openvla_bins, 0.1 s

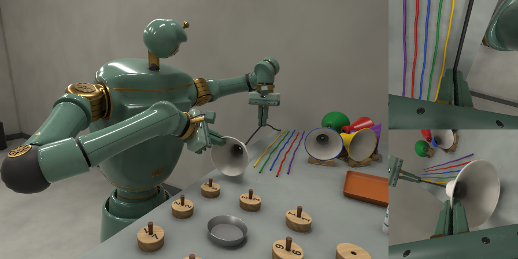R 78 32 720, 73 29 61, 13 83 -55, 4. L 271 -25 973, -2 98 21, -86 -12 49, 5. Camera 331, 1 -97 -25

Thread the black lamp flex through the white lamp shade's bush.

128 128 128 128 128 128 0 128 128 128 128 128 128 0
